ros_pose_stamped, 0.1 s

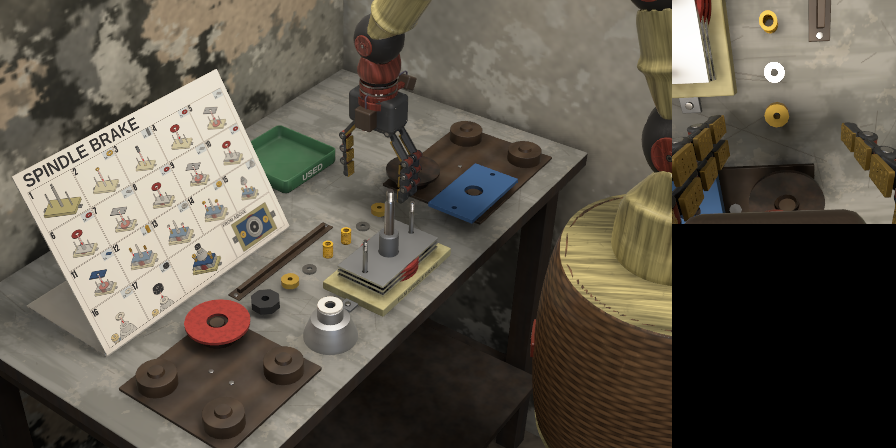R 501 -280 64, 0 -1 -100, 91 -41 0, 112. Base. Camera 223 1225 1072, 19 -79 -58, -97 -22 -1
pose: {position: {x: 0.5007, y: -0.2798, z: 0.0642}, orientation: {x: 0.841, y: 0.542, z: -0.004, w: 0.002}}
gripper: {position: 0.1121}
base: {forward: 0.0000, left: 0.0000, turn_left: 0.000}

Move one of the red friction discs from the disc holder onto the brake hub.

pose: {position: {x: 0.5241, y: -0.2302, z: 0.0664}, orientation: {x: 0.840, y: 0.542, z: -0.001, w: 0.000}}
